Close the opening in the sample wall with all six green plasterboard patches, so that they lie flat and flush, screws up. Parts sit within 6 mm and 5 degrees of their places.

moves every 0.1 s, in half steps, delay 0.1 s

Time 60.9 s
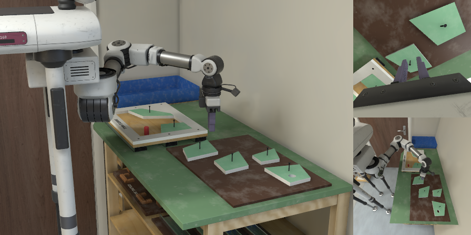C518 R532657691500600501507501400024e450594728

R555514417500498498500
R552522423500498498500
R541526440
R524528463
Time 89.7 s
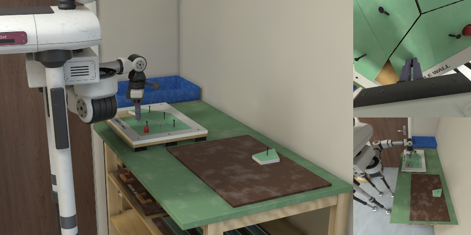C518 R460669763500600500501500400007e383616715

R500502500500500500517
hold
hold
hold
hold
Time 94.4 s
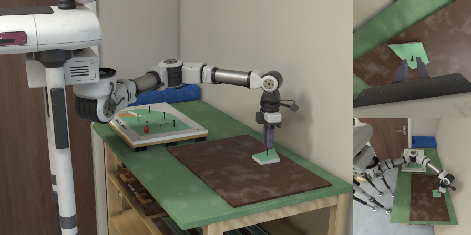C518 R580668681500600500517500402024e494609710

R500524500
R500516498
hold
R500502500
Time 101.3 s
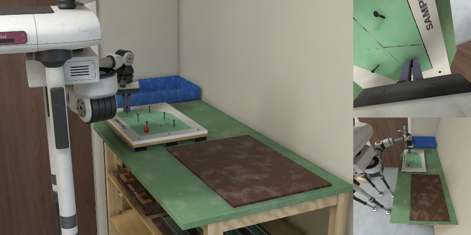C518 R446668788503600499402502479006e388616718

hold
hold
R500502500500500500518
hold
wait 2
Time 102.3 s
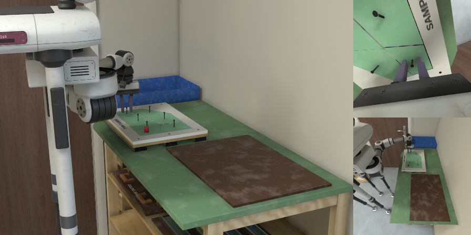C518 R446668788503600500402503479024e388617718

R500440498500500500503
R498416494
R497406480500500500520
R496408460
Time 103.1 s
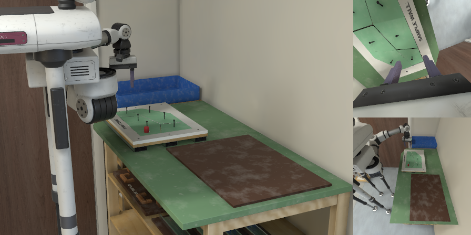C518 R445637775503600500402503479057e383600712

Re503534510
R500500498e505536512
R499490488500500500503e496506498
R499484480e491486490
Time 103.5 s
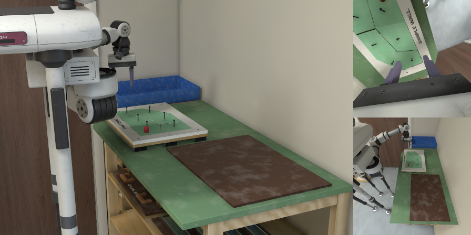C518 R445636773503600500402503479057e382605712

R499488486
hold
hold
hold
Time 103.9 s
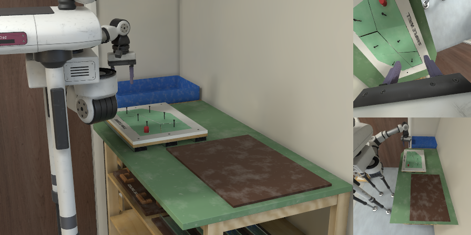C518 R445634770503600500402503479060e380603711

hold
hold
hold
hold
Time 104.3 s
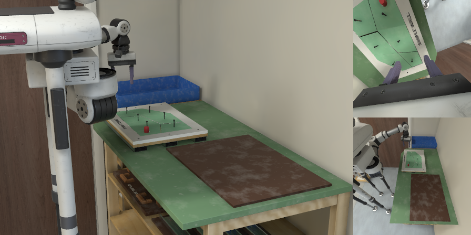C518 R445634770503600500402503479060e381603711

hold
hold
hold
hold
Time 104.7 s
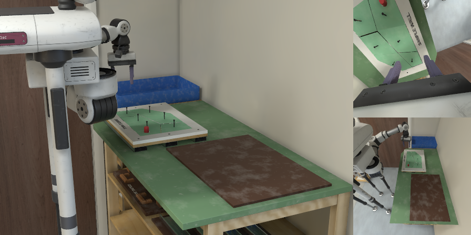C518 R445634770503600500402503479060e381603711

done
